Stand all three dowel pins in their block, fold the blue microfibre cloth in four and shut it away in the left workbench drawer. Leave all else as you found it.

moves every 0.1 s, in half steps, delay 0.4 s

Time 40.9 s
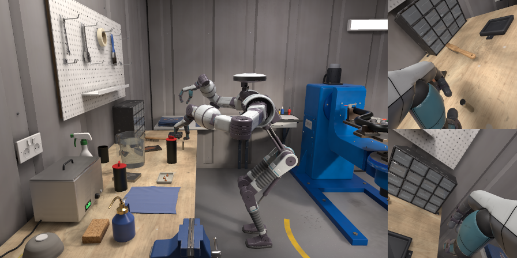C514 R479578835474596506406474521026t522535654i530581655m506581654e557591919 L477632710499600499585500447016t524467633i526416635m509446593e562585600

L500510511
L500522520
L502532519
L502532514
L501526506501500502500
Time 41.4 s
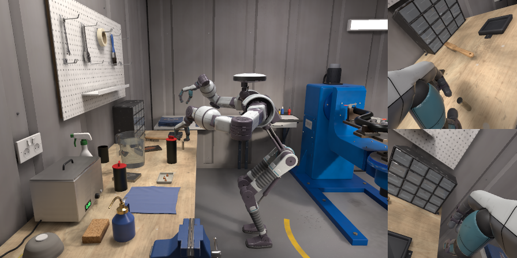C514 R479578835474596506406474521026t522535654i530581655m506581654e557590919 L477634710500600500585500447016t524467633i526416635m509446593e563585600

L501520502
L502512499
hold
L500500500
hold
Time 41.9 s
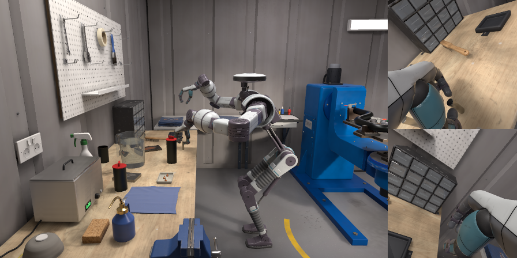C514 R479578835474596506406474521026t522535654i530581655m506581654e557590919 L477641714500600500585500447016t524467633i526416635m509446593e560588601

Li500501500
Lt500496500i500504500
hold
Lt500496500i500504501
Li501504501
Lt500498500i501505500
Lt500498500i501505500
Lt500498500i500505500
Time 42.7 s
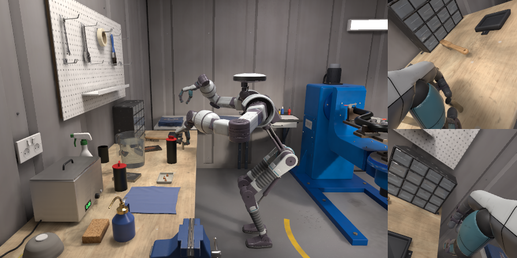C514 R479578835474596506406474521026t522535654i530581655m506581654e557590919 L477643714500600500585500447011t524465633i526420635m509446593e560589601

Lt500497500i500505500
Lt500501500i500502500
Lt500497498i500503498m500500499
Lt500493496i501506496m500500496
Lt501490496i502508495
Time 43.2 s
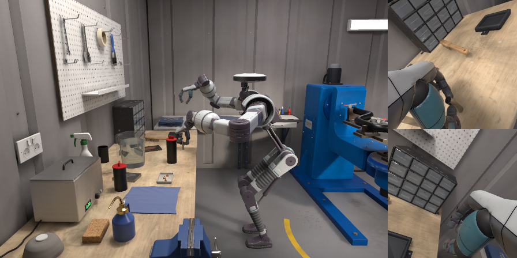C514 R479578835474596506406474521026t522535654i530581655m506581654e557590919 L477643714500600500585500447004t524461634i527427636m509446593e560589601

Lm500500496
Lt502491497i502509496m500500496
Lm500500496
Lm500500496
L500496500m500500496
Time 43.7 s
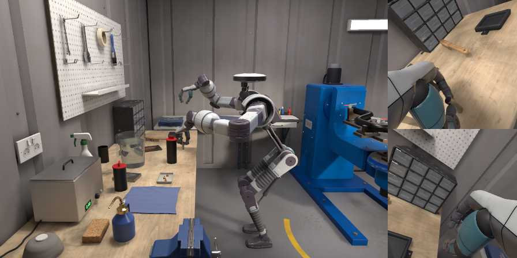C514 R479578835474596506406474521026t522535654i530581655m506581654e557591919 L477643714500600500585500447002t524460632i527429635m509446589e560589601

L500478500e498486501
L494458501500498500500m500500496
L470452500503492501500
L441460499504482500500
L412474499509474501500m500498499
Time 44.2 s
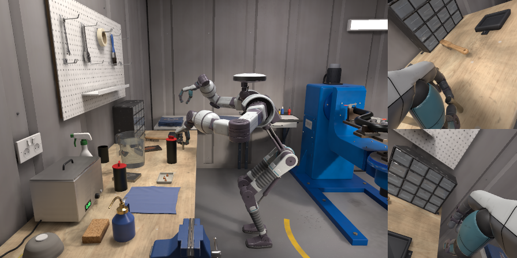C514 R479578835474596506406474521026t522535654i530581655m506581654e557590919 L477642714500600500585500447001t524459633i528429635m509446583e560589601

L394484498509470501500e448500527
L390490497510468502500e443500533
L390488497508468503500e441502536
L390490497508468503500e442508538
L390488497509466505500e445508539
